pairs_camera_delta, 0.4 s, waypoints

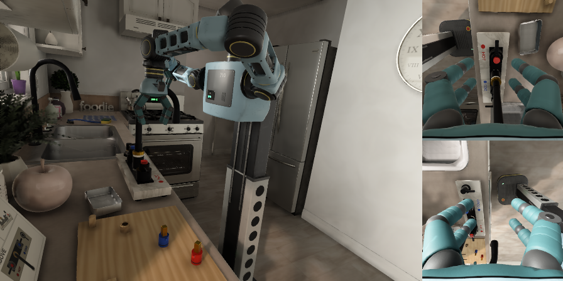R -254 -267 1127, -9 97 24, 87 -4 48, 56, tips 19 -36 131, 19 36 131, -19 36 131, -19 -36 131. L -194 -69 767, -9 97 24, -87 4 -48, 55, tips 19 36 131, 19 -36 131, -19 -36 131, -19 36 131. Base. Camera 412, 9 -97 -24

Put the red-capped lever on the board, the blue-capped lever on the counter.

R: position x=-9 y=+92 z=+18 grip=+1 thumb thumb_x=+0 thumb_y=+0 thumb_z=+0 index index_x=+0 index_y=+1 index_z=+0 middle middle_x=+0 middle_y=+1 middle_z=+0 ring ring_x=+0 ring_y=-1 ring_z=+0 | L: position x=-10 y=+89 z=+24 grip=+1 thumb thumb_x=+0 thumb_y=+0 thumb_z=+0 index index_x=+0 index_y=+0 index_z=+0 middle middle_x=+0 middle_y=+0 middle_z=+0 ring ring_x=+0 ring_y=+0 ring_z=+0
